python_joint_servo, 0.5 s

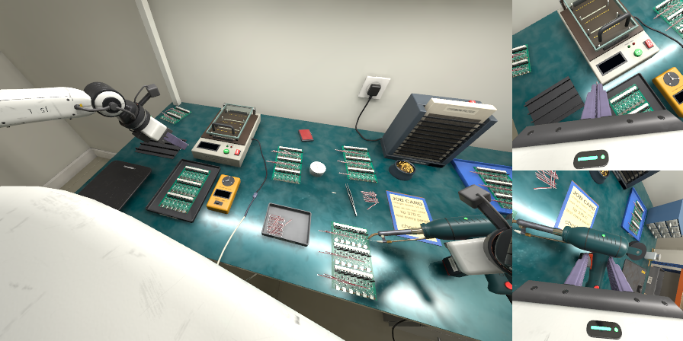R joints 110 54 -127 132 -131 87 -126, 460 -323 120, 51 -40 -76, 32 -73 60, 44. L joints 42 96 -59 107 -92 43 2, 456 488 80, 48 -9 -87, -19 -98 -1, 1. Torso joints 304. Base. Head 27 50. Camera 139 35 519, 57 29 -76, 45 -89 0
right.servo_j([1.919, 0.934, -2.208, 2.302, -2.291, 1.520, -2.196])
right.gripper.move(0.044)
left.servo_j([0.726, 1.677, -1.029, 1.865, -1.608, 0.747, 0.033])
left.gripper.move(0.001)
torso.move(0.304)
base.move(0.000, 0.000, 0.000)
head.move(0.471, 0.871)

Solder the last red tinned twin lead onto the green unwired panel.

right.servo_j([1.920, 0.935, -2.208, 2.304, -2.292, 1.521, -2.195])
right.gripper.move(0.038)
left.servo_j([0.757, 1.470, -0.938, 2.064, -1.762, 1.011, 0.099])
left.gripper.move(0.003)
head.move(0.468, 0.871)
